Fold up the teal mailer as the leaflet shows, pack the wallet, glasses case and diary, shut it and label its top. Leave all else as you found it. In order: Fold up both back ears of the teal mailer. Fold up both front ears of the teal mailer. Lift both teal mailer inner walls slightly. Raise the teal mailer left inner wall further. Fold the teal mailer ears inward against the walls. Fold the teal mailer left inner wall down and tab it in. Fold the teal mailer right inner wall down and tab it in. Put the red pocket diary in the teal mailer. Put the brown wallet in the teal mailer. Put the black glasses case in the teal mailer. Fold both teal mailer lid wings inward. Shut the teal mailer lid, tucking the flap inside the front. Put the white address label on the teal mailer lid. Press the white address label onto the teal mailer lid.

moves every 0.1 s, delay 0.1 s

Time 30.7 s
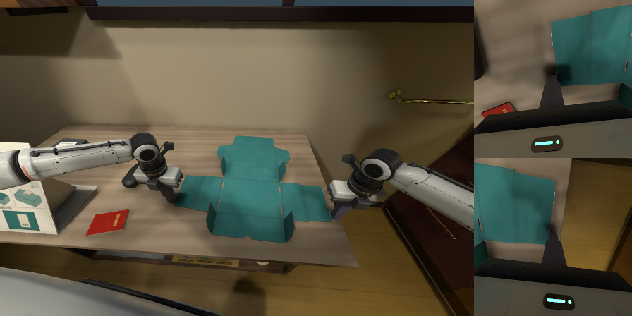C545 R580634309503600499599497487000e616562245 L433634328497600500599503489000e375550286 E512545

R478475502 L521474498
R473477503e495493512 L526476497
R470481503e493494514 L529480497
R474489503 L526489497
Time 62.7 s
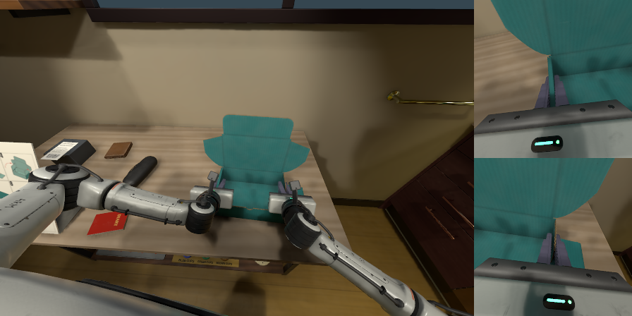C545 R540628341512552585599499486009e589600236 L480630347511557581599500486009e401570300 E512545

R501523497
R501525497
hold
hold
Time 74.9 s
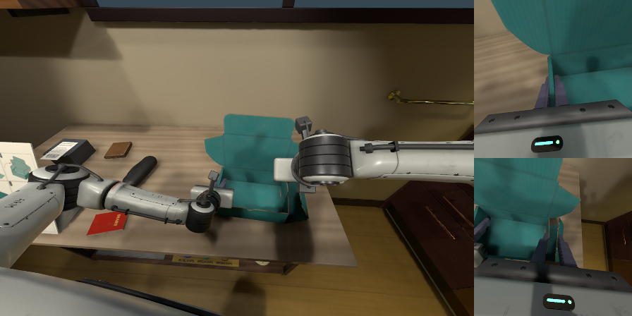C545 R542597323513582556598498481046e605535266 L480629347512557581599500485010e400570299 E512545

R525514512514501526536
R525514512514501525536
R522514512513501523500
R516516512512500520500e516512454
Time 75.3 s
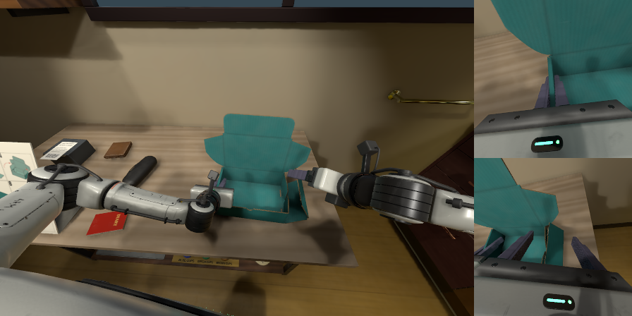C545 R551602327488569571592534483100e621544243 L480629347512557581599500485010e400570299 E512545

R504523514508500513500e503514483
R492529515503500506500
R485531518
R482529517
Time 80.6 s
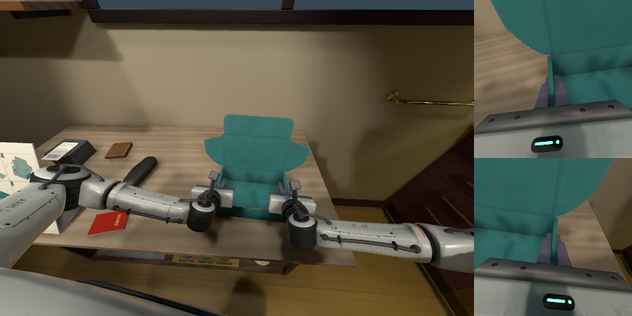C545 R540629340512553584599500485009e599569263 L480630348511557581599500486010e401571300 E512545

hold
R501521502
hold
hold
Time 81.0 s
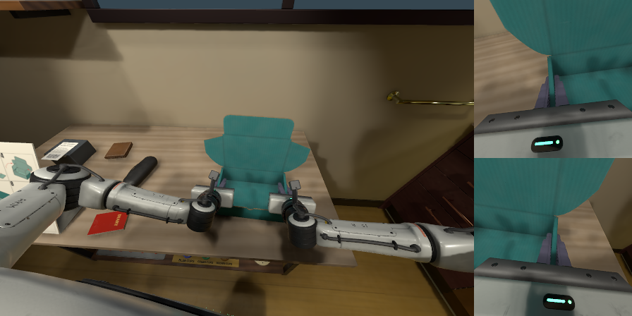C545 R540629340512554583599500485009e599569263 L480630348511557581599500486010e401571300 E512545

R500503503499500500500
hold
R500501504
hold
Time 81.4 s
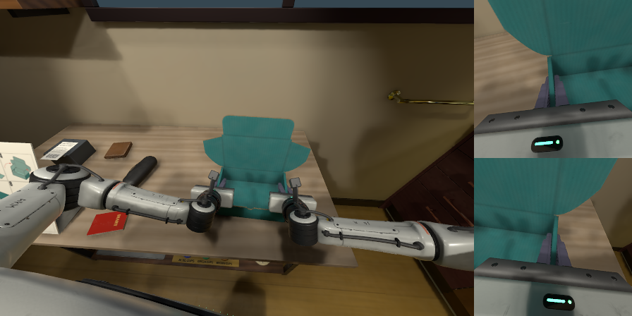C545 R540629339512556582599500486009e600568262 L480630347511557581599500487010e401570299 E512545

hold
R500501501500500500500
hold
hold
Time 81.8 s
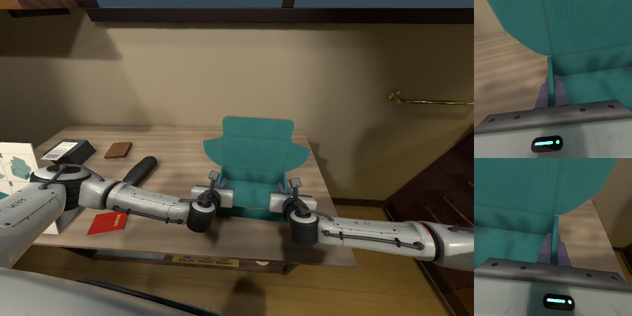C545 R540629339511557582599500486009e600568262 L480630347511557581599500487009e401571299 E512545

hold
hold
R500501501500500500503
hold
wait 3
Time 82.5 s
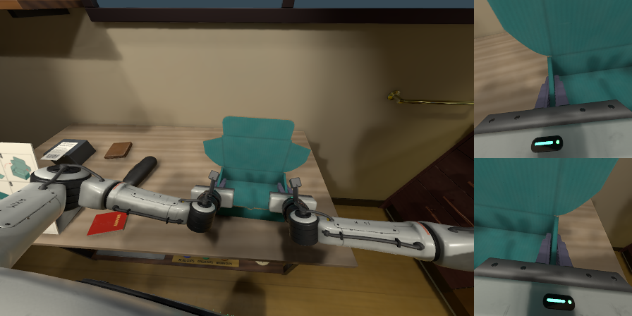C545 R540629339511557582599500486012e600568262 L480630347511557581599500487009e401571299 E512545

hold
hold
hold
R499502500
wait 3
R501514502502500500500
R502525503
R503529503502501499500
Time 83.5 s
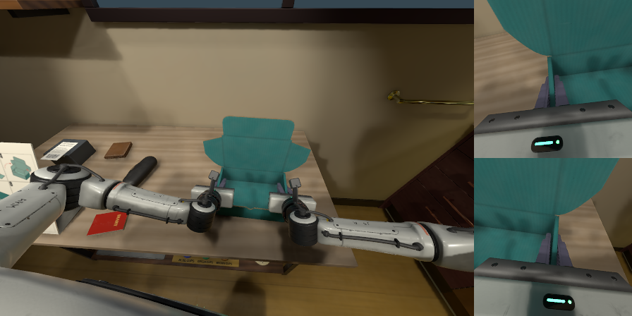C545 R539630340511556582599500486012e600569262 L480630348511557581599500487009e401571300 E512545

R503531504
R504532505506500499500
R501503503499500500500 L501503503499500500500
R501504502
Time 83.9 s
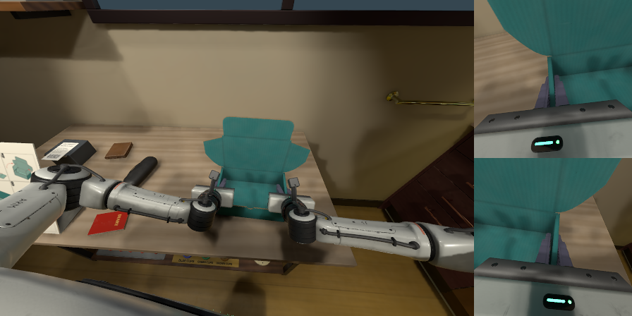C545 R539632340511560579599499488012e600568264 L480630348510558581599501487010e401570300 E512545

L500501504
hold
hold
R501502503505500500497 L501498505506500499513
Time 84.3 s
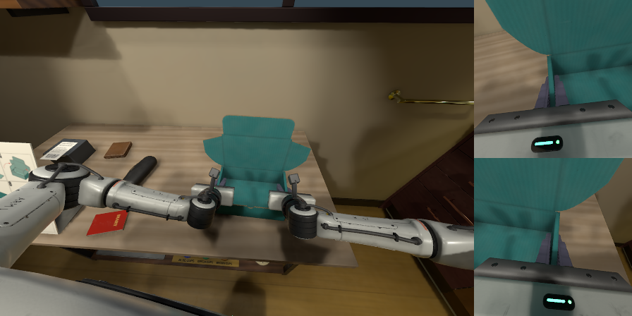C545 R539631339511562578599500486012e600568262 L480630348511559580599500487009e401570299 E512545

R501502504505500500500 L502494508509500498523
L502495508
R501504502 L500500505504500499500
R500503501504499499497 L499502502
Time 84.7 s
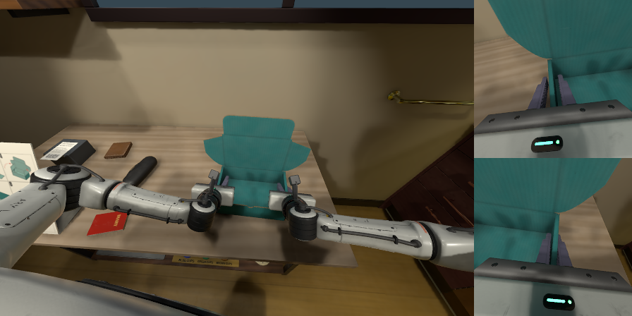C545 R540631340511560579599500486010e600568262 L481628349512554584599500486033e401571299 E512545

L498499500500499500506
L498485493494499501500
L497468484487500502506e493475508
R500504502505500500500 L497460479483500502500e493469510
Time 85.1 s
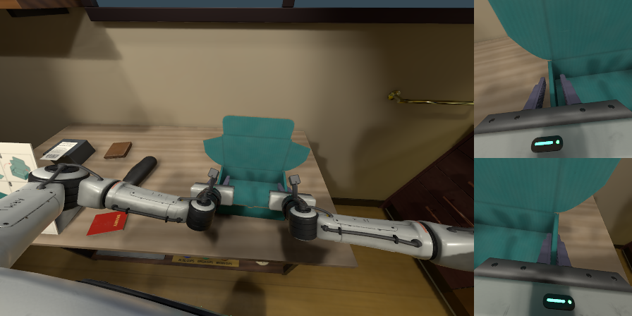C545 R540631340511560579599500486009e600568261 L480623347511559580599500486045e399565300 E512545

R500505503506500499500 L497462479483500502500e495473508
R501507503506500499500 L498478487489500501500e499484505
R501509504507501499500 L499494497
R502510505508501499500
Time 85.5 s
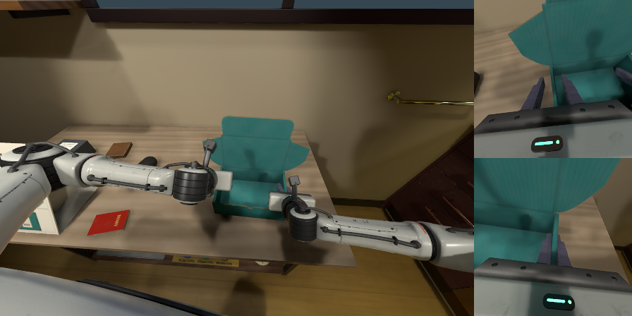C545 R539631341510559580599500487009e600569262 L479611340510573568599500486044e398558303 E512545

R502511505509501499500
hold
hold
hold
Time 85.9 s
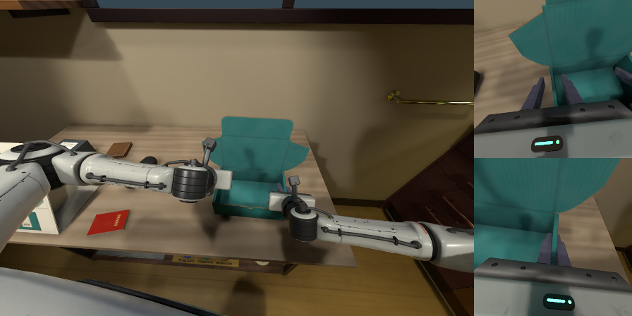C545 R539631341510559580599500488009e600569262 L479610340510573567599499486044e398558303 E512545

hold
hold
L501501502
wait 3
R503501505510501499513e497507497 L477504495498487498540
R502493506511500499523e500504497 L453507488495474495540
R502492506511500499500e500505497 L445508485494471494540
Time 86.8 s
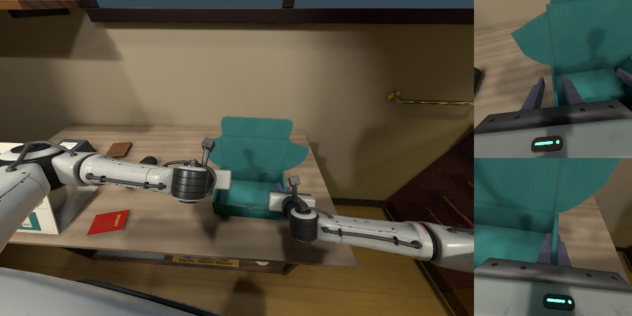C545 R539631340509557581599500489009e600568261 L472612338502575566600497500044e394559300 E512545

R501493502506500499529 L445508483494470494540
R500482491497500500500 L445507483495470494540
R499466483489501501506 L446507483495470495530
R498459478484500501500e510467507 L447507482494470495500e475492479
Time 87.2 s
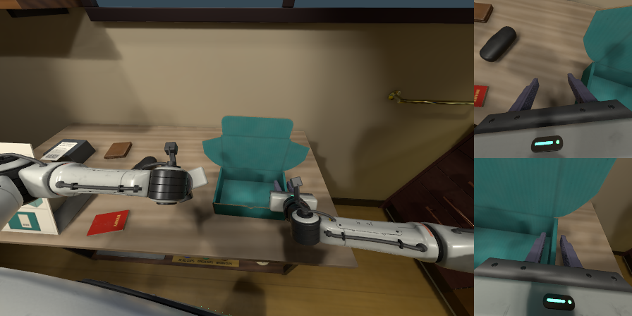C545 R539626340509556582599500489038e601566261 L450614332484580558591490539085e386560294 E512545

R498462478484500501500e508466507 L447508482494470494500e473487477
R498476486490500501500 L448508482494470494500
R499492495 L448507481494471494500
R500499499499500500500 L449507481495471495500
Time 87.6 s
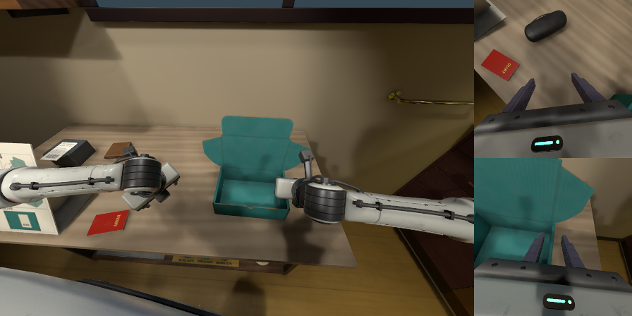C545 R538611332508572569599500489044e605555263 L427617324469587539563488577096e374555283 E512545

R500500500 L450507481495470495500
L450507481494470494500
L450507481494471494500
L451506482495471494500
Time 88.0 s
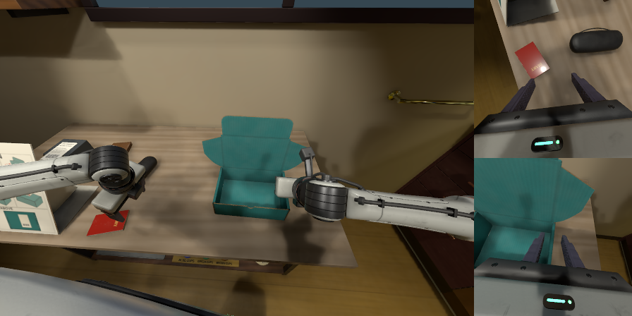C545 R538611331508572569599500489044e605554263 L404620316465592515520492598096e363546269 E512545

L456506483495473494500
L473503490497484497500
L491501496499495500500
hold
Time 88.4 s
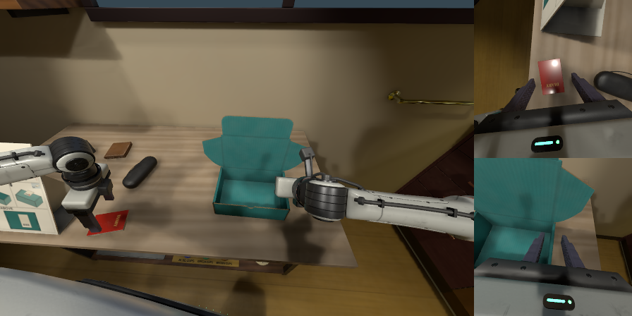C545 R538610331508572569599500489044e605554263 L386623309470595496483499599096e359537258 E512545

hold
hold
hold
R500499499
L500500500
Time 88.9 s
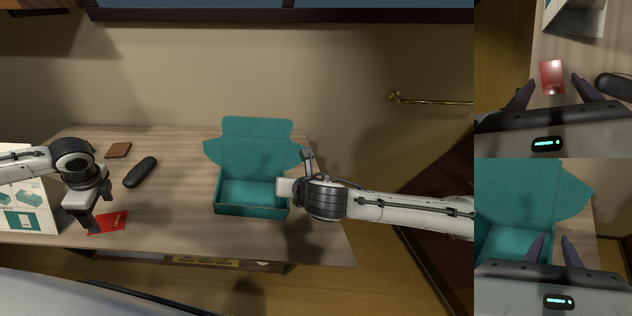C545 R538610331508572569599500489044e605554263 L386623309470595496483499598096e359537258 E512545

R501499500
hold
hold
hold
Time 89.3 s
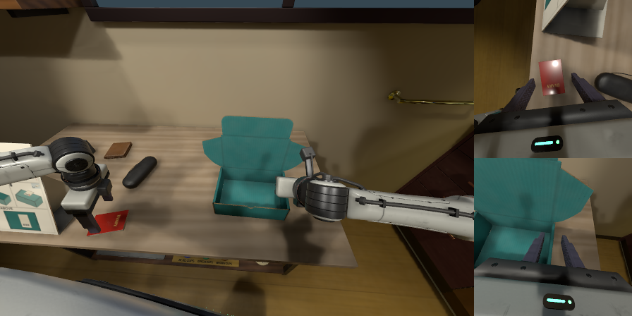C545 R538610331508572569599500489044e605554263 L386623309469595496483499598096e359537258 E512545

L498512497499500500500
L497525496
L498529497499501499500
L500525499
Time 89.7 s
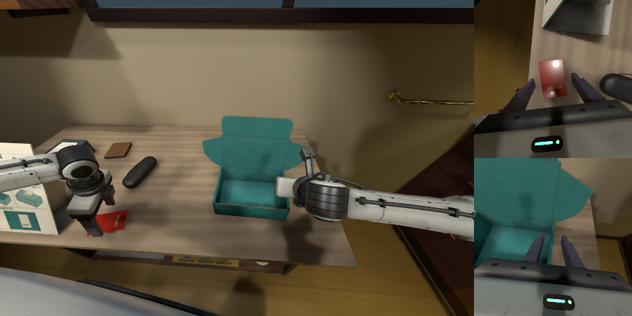C545 R538610331508572569599500489044e605554263 L385630308470595495483500599096e359538258 E512545

L500515500500500500500
hold
hold
hold
hold
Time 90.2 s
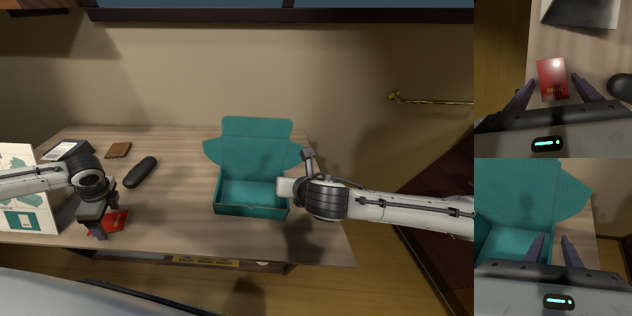C545 R539610331508572569599500489044e605554263 L385635308470595495483500599096e359540260 E512545

L500500500500500500497
L500500500500500500497
hold
L500500500500500500497
hold
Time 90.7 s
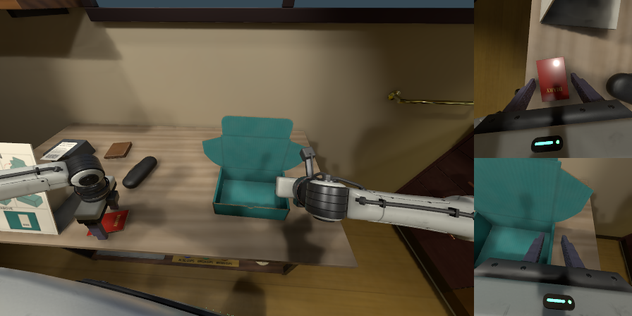C545 R538610331508572569599500489044e605554263 L385635308470595495483500599090e359540260 E512545

L500500500500500500497
hold
L500500500500500500497
hold
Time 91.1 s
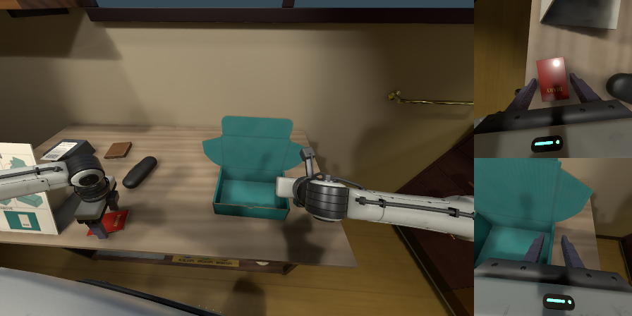C545 R538610331508572569599500489044e605554263 L385635308470595495483500599084e359540260 E512545

L500500500500500500497
hold
L500500500500500500497
hold
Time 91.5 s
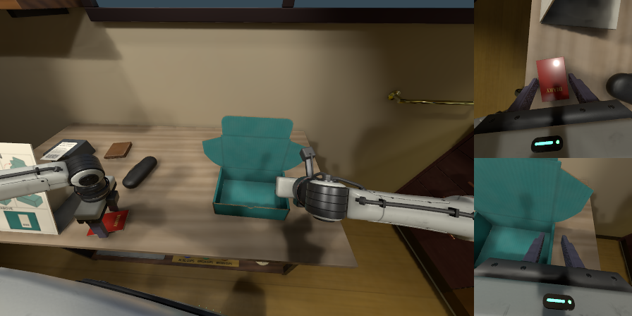C545 R538610331508572569599500489044e605554263 L385635308470595495483500599078e359540260 E512545

L500500500500500500497
hold
L500500500500500500497
hold
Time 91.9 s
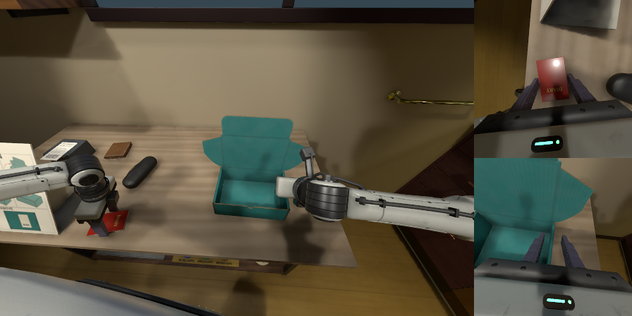C545 R538610331508572569599500489044e605554263 L385635308470595495483500599072e359540260 E512545

L500500500500500500497
hold
L500500500500500500497
L500500500500500500497
L500500500500500500497
L500500500500500500497
L500500500500500500497
L500500500500500500497
R504500499500501500540 L501497500500500500497
R524497494499507502540 L502479500500501500497
R545494488497513504540 L506461501500503500497
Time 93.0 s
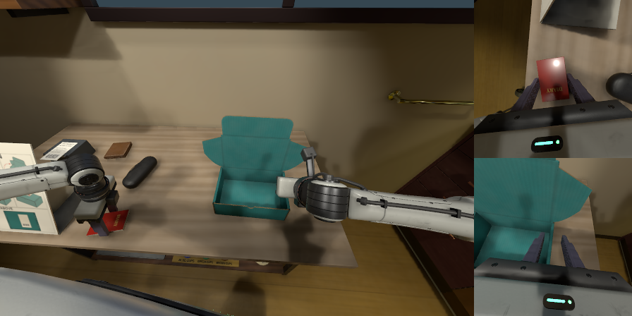C545 R541610330509572568599500487048e605554263 L385634307470595495483500599072e360540260 E512545

R554493485496515504540e529488469 L521462503500509500497
R555493485497515504540e526487467 L535473506500515500497
R554493486497515504500e523488466 L543480508500519500500
R554493486496516504500e522488465 L547482508500521500500
